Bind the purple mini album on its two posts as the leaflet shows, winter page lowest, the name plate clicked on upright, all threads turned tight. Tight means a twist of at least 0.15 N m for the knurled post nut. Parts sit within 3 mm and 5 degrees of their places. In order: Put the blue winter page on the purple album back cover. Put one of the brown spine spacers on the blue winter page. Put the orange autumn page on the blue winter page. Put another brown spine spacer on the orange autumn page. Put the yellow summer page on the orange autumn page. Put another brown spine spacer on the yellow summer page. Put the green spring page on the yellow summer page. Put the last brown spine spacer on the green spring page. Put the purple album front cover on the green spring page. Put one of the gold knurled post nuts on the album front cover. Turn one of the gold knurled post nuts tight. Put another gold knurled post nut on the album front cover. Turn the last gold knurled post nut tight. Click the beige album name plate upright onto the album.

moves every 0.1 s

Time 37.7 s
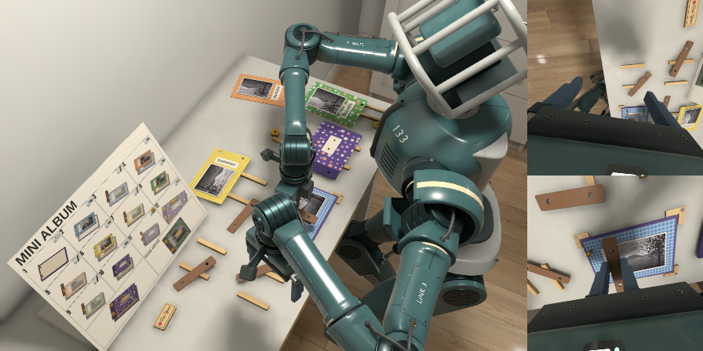C550 R519771453500600500548500587021e524702527 L506740388500600500432500573110e550700329

R503501498500498500500
hold
hold
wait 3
R497501495
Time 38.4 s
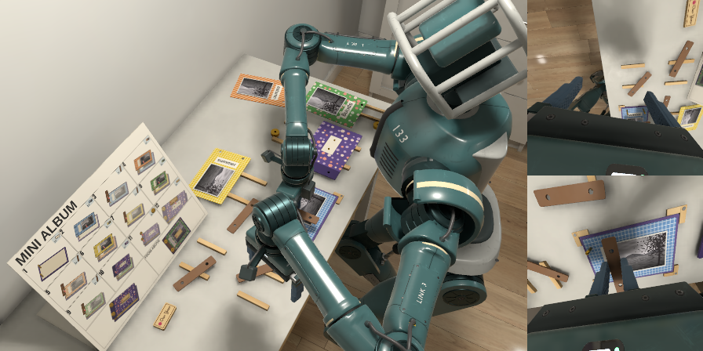C550 R519771453500600500548500588021e524702526 L506740389500600500432500573110e550700329

R495502490
R492503484499500500500
R489503481
R489504482
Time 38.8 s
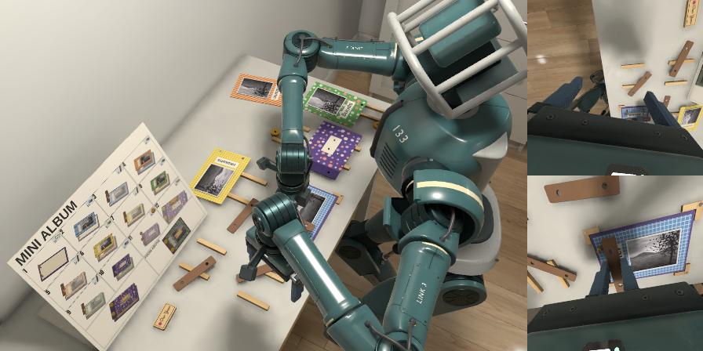C550 R516772447500600499548501588021e523704520 L506740389500600500432500573110e550700329

R492505485500501501500
R496506491
R498508497
R499512500
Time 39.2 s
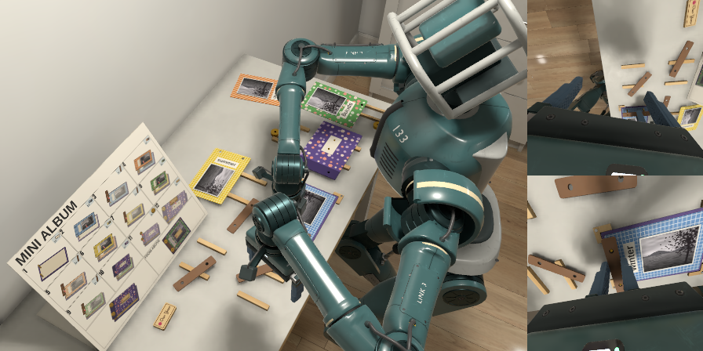C550 R514774443500600499549501587021e523706516 L506740388500600500432500573110e550700329

R500515500
R500514500
R500511500
R500506500
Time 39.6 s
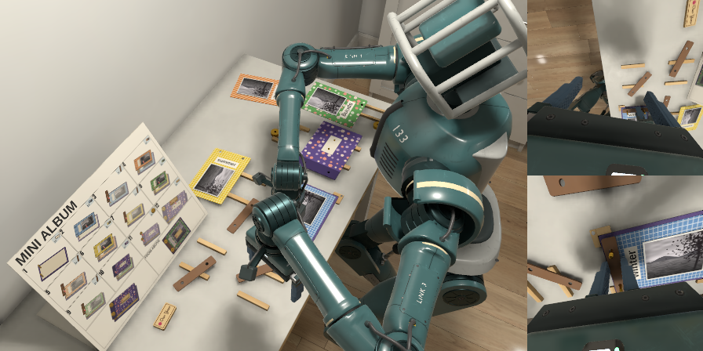C550 R514780443500600499549501587021e523709515 L506740389500600500432500573110e550700329

R500502500
hold
hold
R500500500500500500510
R500500500500500500509
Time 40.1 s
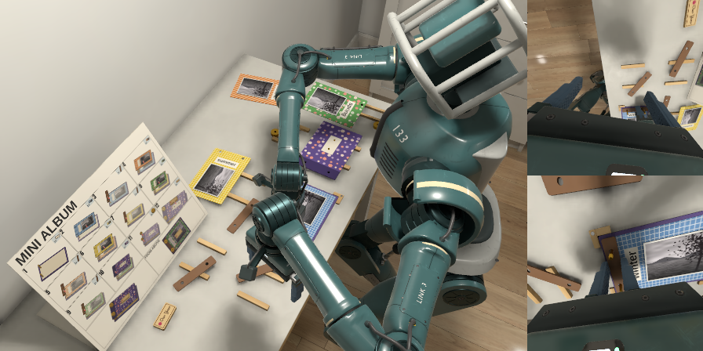C550 R514781443500600499549501587026e523709515 L506740389500600500432500573110e550700329

hold
hold
R500499500
R500498500
R500491501
